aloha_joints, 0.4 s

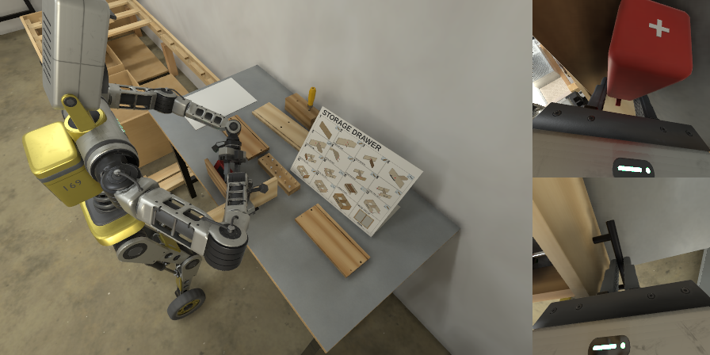R joints 88 69 -118 123 71 -65 61, 328 -282 56, 1 0 -100, -3 -100 0, 11. L joints 59 6 -86 54 127 -69 134, 383 -116 50, -51 -69 -51, 73 -4 -68, 42. Torso joints 448. Base. Camera 91 -765 1001, 34 49 -80, 82 -58 0
[1.025, 0.098, -1.499, 0.948, 2.215, -1.199, 2.347, 0.38, 1.544, 1.203, -2.068, 2.154, 1.246, -1.141, 1.057, 0.10, 0.448, 0.000, 0.000, 0.000]

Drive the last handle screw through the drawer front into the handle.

[1.028, 0.098, -1.500, 0.950, 2.216, -1.203, 2.348, 0.01, 1.545, 1.203, -2.068, 2.155, 1.245, -1.142, 1.058, 0.00, 0.448, 0.000, 0.000, 0.000]
